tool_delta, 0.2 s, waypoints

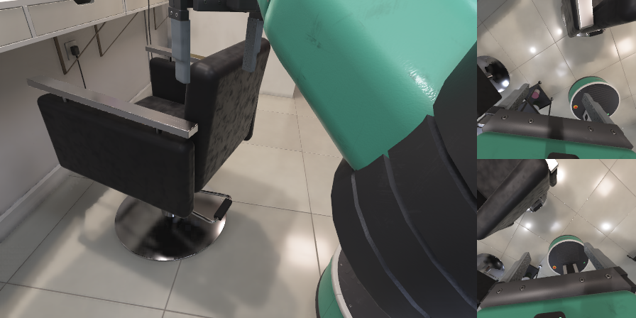R 261 -4 822, 0 100 0, 78 0 62, 110. L -15 119 383, -1 100 -2, 74 2 67, 110. Camera 1037, 6 59 81, 99 -10 0

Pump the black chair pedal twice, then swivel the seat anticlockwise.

R500500500500500500500 L504501520502499493500
